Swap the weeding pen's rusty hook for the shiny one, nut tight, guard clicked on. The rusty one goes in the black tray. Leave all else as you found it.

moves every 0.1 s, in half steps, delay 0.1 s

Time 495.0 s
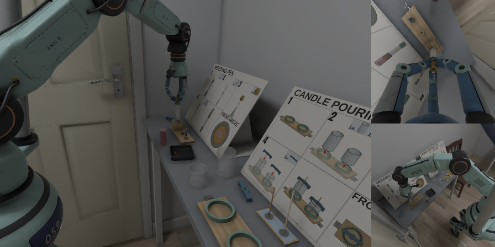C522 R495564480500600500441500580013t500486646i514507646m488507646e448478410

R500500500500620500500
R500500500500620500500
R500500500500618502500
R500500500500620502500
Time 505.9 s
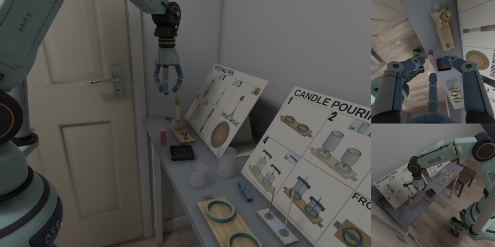C522 R485552455500600501586500450038t500473647i524514647m476513646e438457388

R487590467498456500500
R494590483500474500500
R497580490500492500500
R497558494
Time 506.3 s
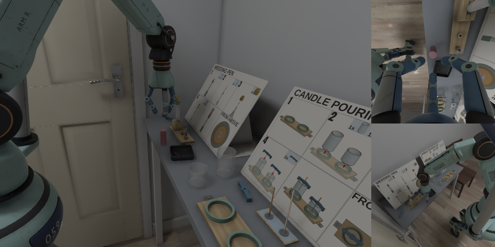C522 R482570446500600500598500480038t500473647i524514647m476513646e440458387

R498534498
R500514500
hold
hold
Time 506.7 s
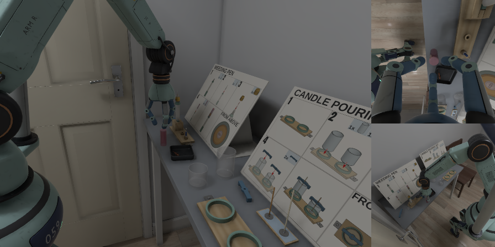C522 R482579446500600500598500480038t500473647i524514647m476513646e442461390

hold
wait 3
R502518500
R506538497
R506544499500498500500
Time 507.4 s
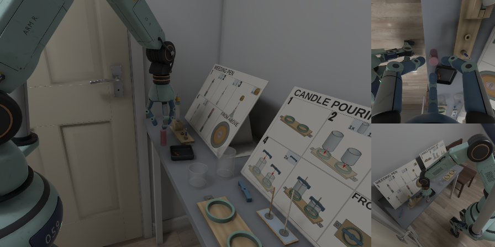C522 R482580446500600500598500480038t500473647i524514647m476513646e443461391

R502540500
R498530500500500500500
R498522500
R500510500
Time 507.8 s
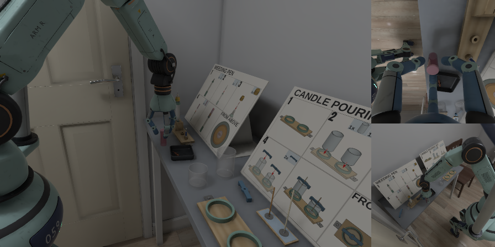C522 R482589445500600500598500480038t500473647i524514647m476513646e446465394

hold
R500500500
Rt500506500i495497500m505497500
Rt500504499i497498499m503499499
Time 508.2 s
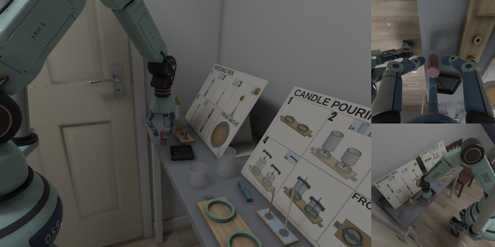C522 R482590445500600500598500480038t500473647i524514647m476513646e447466395

Rt500511496i486492494m513492494
Rt500504500i496498500m504498500
hold
Rt500502499i496498499m503498499
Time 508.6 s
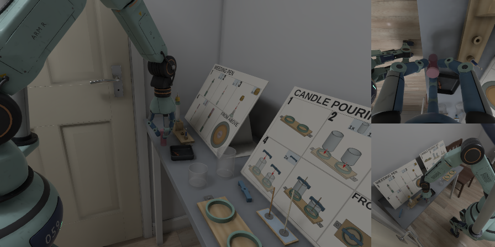C522 R482590445500600500598500480022t500481645i516510645m483509645e447466395

Rt500513493i483490489m516491490
Rt500524487i471483479m529483480
Rt500523487m528484480
Rm527485481
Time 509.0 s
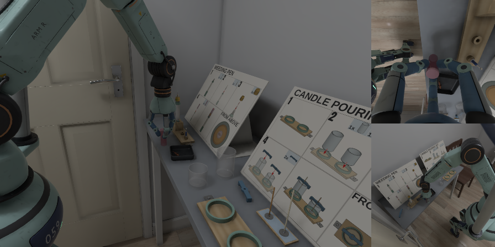C522 R482590445500600500598500480017t500483645i514508644m485508644e447466395

hold
hold
R500482500
R500460500
R500434500
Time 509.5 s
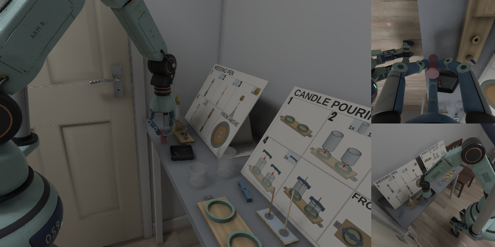C522 R482587445500600500598500480017t500483644i514508644m486508644e446465394

R500412500
R503398508
R506394515
R510394527
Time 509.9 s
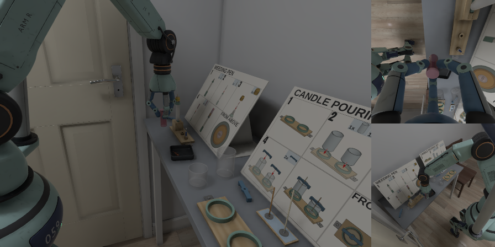C522 R483568446500600500598500480017t500483644i514508644m486508644e440459388

R513398539
R517406550
R523414561
R529438577
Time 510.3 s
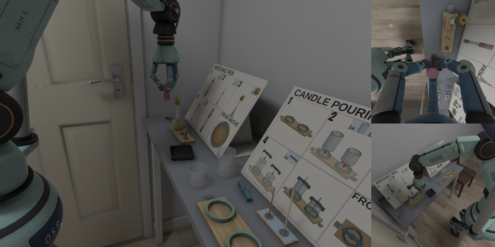C522 R486546456500600500598500480017t500483644i514508644m486508644e437457387

R533462590
R533488594
R532506588
R522518558
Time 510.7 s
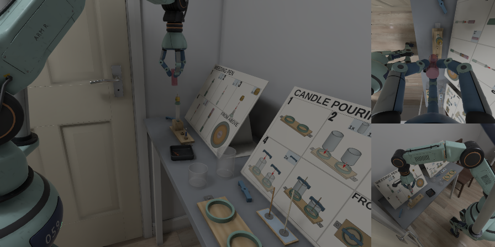C522 R493538474500600499598500480017t500483644i514508644m486508644e443467400

R510526527
R501518508
R500506502
hold
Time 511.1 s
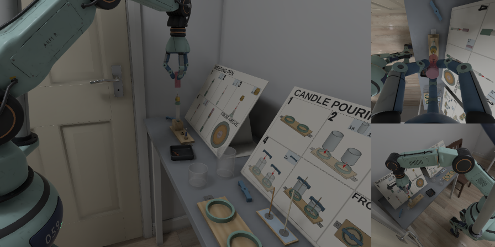C522 R495542480500600500598500480017t500483644i514508644m486508644e446474408

hold
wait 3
R500516502500498500500
R500532502
R500540502
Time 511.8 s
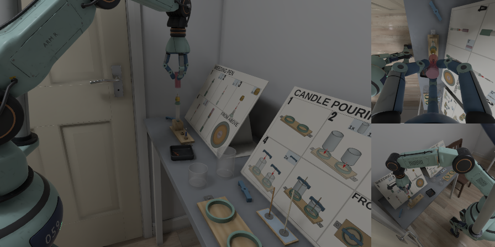C522 R495543480500600500598500480017t500483644i514508644m486508644e446474408

R500536502
R500530500t500523487i474484482
R500524500
R500522500
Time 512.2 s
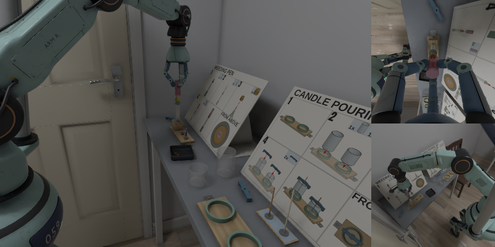C522 R495551480500600500598500481017t500483644i514508644m486508644e447476409

R500520500
R502518500
R500518500
R500518500
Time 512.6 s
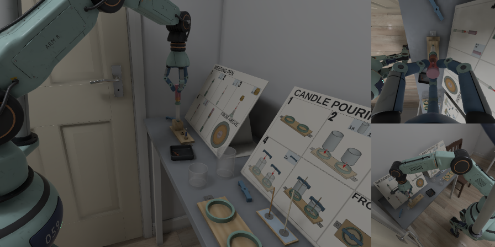C522 R495556480500600500598500481017t500483644i514508645m486509644e447476409

R500518500
R500514500
R500510500
R500512500
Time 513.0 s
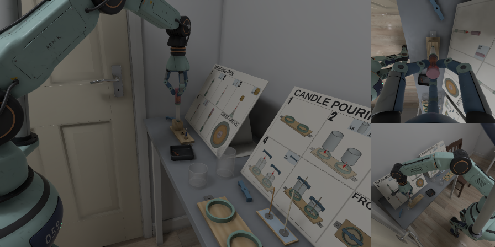C522 R495559480500600500598500481017t500483644i514508645m486509644e448477409

R500514500
R500514500500500500500
hold
hold
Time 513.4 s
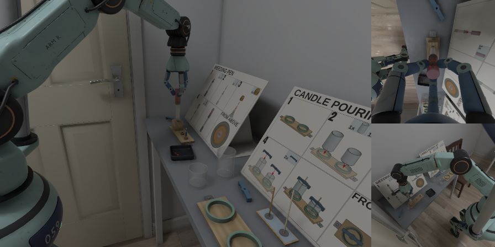C522 R495559480500600500598500481017t500484644i514508644m486509644e448477409

R500502502
R500494500
R500486500
R500480500i473483480m526483481
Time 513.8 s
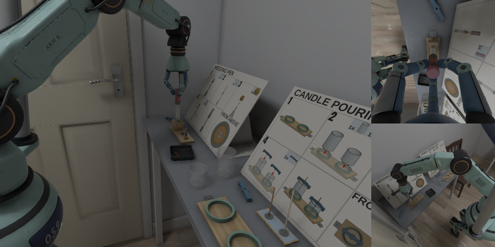C522 R495559480500600500598500481017t500484644i514508645m486509644e447477409

R500484500
hold
hold
hold
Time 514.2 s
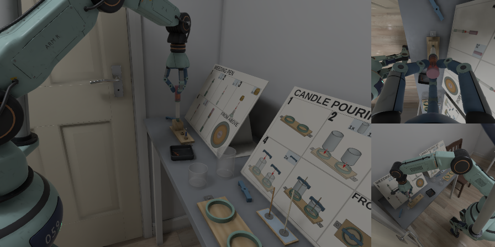C522 R495556480500600500598500481017t500483644i514508645m485508644e447476409

R500506500
R500512500
R500514500
R500512500
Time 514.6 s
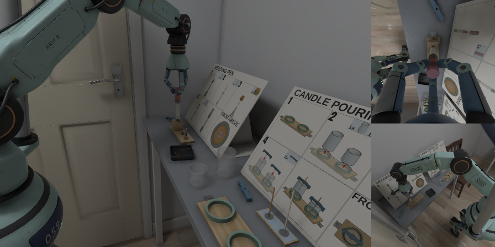C522 R495558480500600500598500481017t500483644i514508645m485508644e447476409

R500508500
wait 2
Rt500512495i485491492m515491492
Rt500499500i499500500m501500500
Rt500498500i502501500m498501500
Rt500496500i503502500m497502500
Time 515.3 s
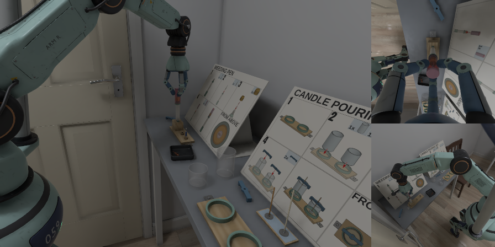C522 R495559480500600500598500481019t500482645i515509645m485508645e448477409

Rt500494500i507504500m494503500
Rt500492501i508504501m493505501
Rm495503501
Rt500497501m497502501
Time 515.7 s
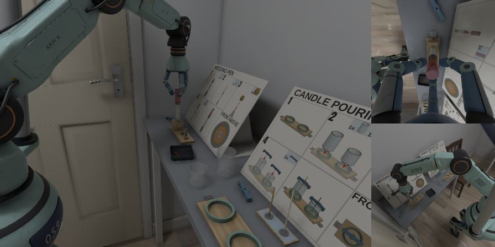C522 R495559480500600500598500481032t500475645i521512645m479512645e448477409

R500488500t500489501i510506501m490506501
R500464500
R500438498
R497418494
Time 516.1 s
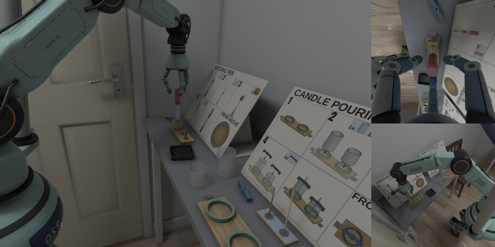C522 R495556480500600500598500481052t500465647i530517647m471517646e447476409

R482412486
R462420473
R450436462
R446456457
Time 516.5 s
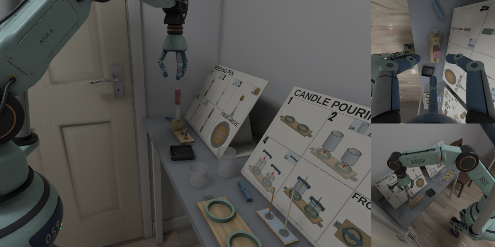C522 R491538477500600500598500481059t500462647i532519647m468519646e443469404

R453474464
R468484476
R484492488
hold
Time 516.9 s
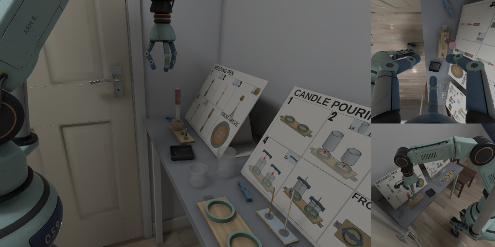C522 R481531469501600501598500481059t500462647i532519647m468519646e436460395

hold
R500500500
hold
hold
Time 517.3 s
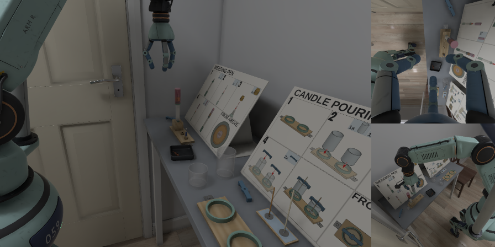C522 R480530469500600500598500481059t500462647i532519647m468519646e436459394

hold
hold
hold
hold
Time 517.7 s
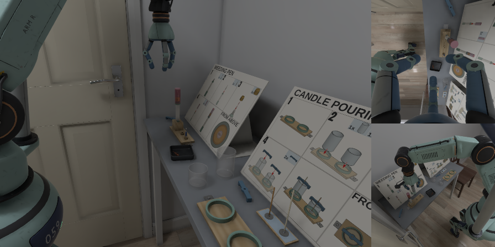C522 R480530469500600500598500481059t500462647i532519647m468519646e436459394

hold
hold
hold
hold
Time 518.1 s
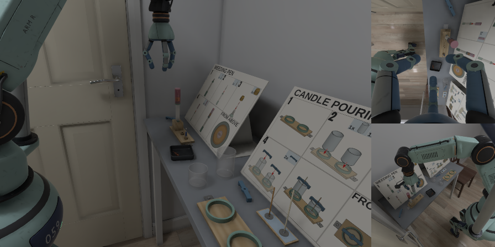C522 R480530469500600500598500481059t500462647i532519647m468519646e436459394

done
